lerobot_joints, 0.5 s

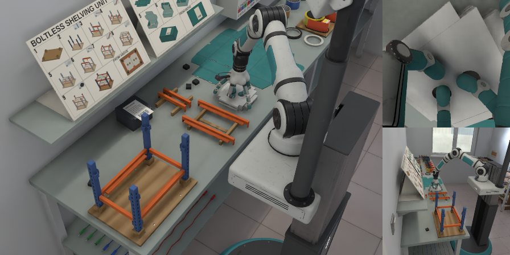R joints 45 61 81 5 41 41, 491 -411 29, 0 8 -100, 0 -100 -8, 21, tips 0 -16 129, 90 -29 145, 14 13 132, -15 14 132, -91 -30 144. Torso joints 824. Base. Camera -273 1051 1417, 41 -59 -70, -82 -57 1
{"j1.pos": 44.9, "j2.pos": 61.4, "j3.pos": 80.9, "j4.pos": 4.8, "j5.pos": 40.7, "j6.pos": 41.1, "grip.pos": 13, "thumb_x.pos": 0.0, "thumb_y.pos": -16.0, "thumb_z.pos": 129.3, "index_x.pos": 90.1, "index_y.pos": -29.4, "index_z.pos": 144.9, "middle_x.pos": 14.5, "middle_y.pos": 13.4, "middle_z.pos": 132.3, "ring_x.pos": -14.7, "ring_y.pos": 13.5, "ring_z.pos": 131.8, "little_x.pos": -91.0, "little_y.pos": -29.7, "little_z.pos": 144.3, "t1.pos": 824.4, "forward.pos": 0.0, "left.pos": 0.0, "turn_left.pos": 0.0}

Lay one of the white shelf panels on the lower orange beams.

{"j1.pos": 44.0, "j2.pos": 57.3, "j3.pos": 85.2, "j4.pos": 2.2, "j5.pos": 38.0, "j6.pos": 44.1, "grip.pos": 4, "thumb_x.pos": 0.0, "thumb_y.pos": -16.2, "thumb_z.pos": 128.8, "index_x.pos": 89.4, "index_y.pos": -29.3, "index_z.pos": 145.2, "middle_x.pos": 8.4, "middle_y.pos": 12.2, "middle_z.pos": 129.1, "ring_x.pos": -8.9, "ring_y.pos": 12.4, "ring_z.pos": 128.7, "little_x.pos": -89.2, "little_y.pos": -29.0, "little_z.pos": 144.9, "t1.pos": 824.5, "forward.pos": 0.0, "left.pos": 0.1, "turn_left.pos": 0.0}
